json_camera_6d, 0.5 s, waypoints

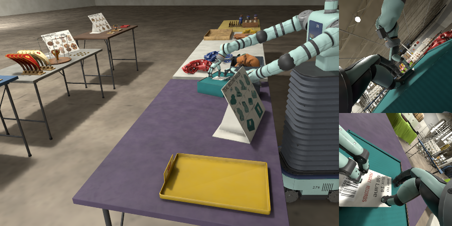R 324 -266 1931, 7 90 42, -93 21 -30, 44, tips 19 9 105, 18 66 105, 3 65 106. L 397 -255 1870, -55 39 74, 52 85 -6, 16, tips 14 -24 105, 18 -52 105, 4 -52 105. Base. Camera 698, -6 -90 -43
{"right": {"position": [0.324, -0.266, 1.931], "rotation": [0.357, 0.374, -0.856, -0.931, 0.213, -0.296], "gripper": 0.044, "thumb": [0.019, 0.009, 0.105], "index": [0.018, 0.066, 0.105], "middle": [0.003, 0.065, 0.106]}, "left": {"position": [0.397, -0.255, 1.870], "rotation": [0.651, -0.355, 0.671, 0.525, 0.849, -0.060], "gripper": 0.016, "thumb": [0.014, -0.024, 0.105], "index": [0.018, -0.052, 0.105], "middle": [0.004, -0.052, 0.105]}, "base": [0.000, 0.000, 0.000]}

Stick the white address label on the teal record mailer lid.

{"right": {"position": [0.325, -0.258, 1.938], "rotation": [0.357, 0.380, -0.853, -0.932, 0.207, -0.297], "gripper": 0.025, "thumb": [0.009, 0.018, 0.104], "index": [0.018, 0.066, 0.105], "middle": [0.003, 0.067, 0.105]}, "left": {"position": [0.427, -0.254, 1.839], "rotation": [0.657, -0.354, 0.666, 0.523, 0.850, -0.064], "gripper": 0.018, "thumb": [0.011, -0.023, 0.104], "index": [0.017, -0.052, 0.105], "middle": [0.004, -0.052, 0.105]}, "base": [0.000, 0.000, 0.000]}
